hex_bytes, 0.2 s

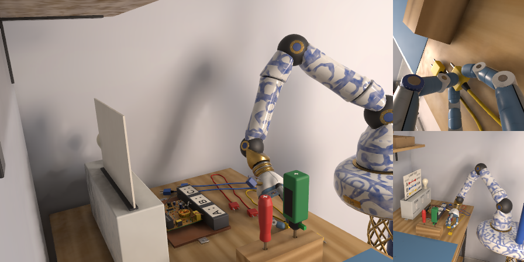R 218 493 824, 26 63 -73, -22 78 59, 15, tips 0 -8 141, 19 3 146, -19 3 145. Base. Camera 520, -2 26 97, 100 6 0

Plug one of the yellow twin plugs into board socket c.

80478479A800800800FF88008227E97D27E57D382E7E57D8800800800
